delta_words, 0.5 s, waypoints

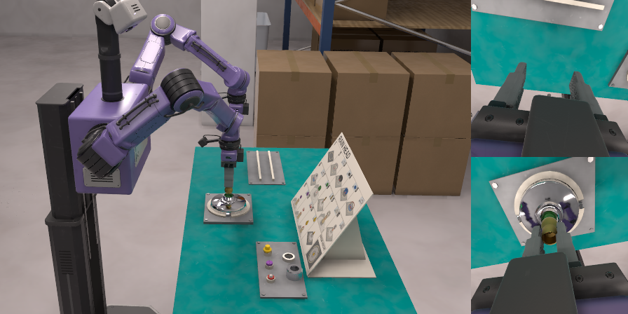R -5 831 1618, 0 100 0, -4 0 -100, 22. L 16 781 1918, 0 100 0, -4 0 -100, 66. Base. Camera 937, 1 42 91, 100 -2 0

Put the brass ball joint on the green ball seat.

R down 8 away 1 close 22 L right 0 tipaway 0 B500500500
